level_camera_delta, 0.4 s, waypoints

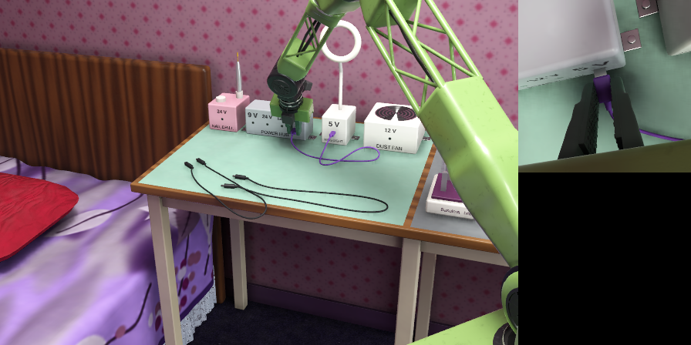R 81 705 1697, 9 87 48, 94 9 -34, 16. Camera 737, -1 44 90, 100 3 0

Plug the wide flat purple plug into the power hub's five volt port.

R501499504487503494484
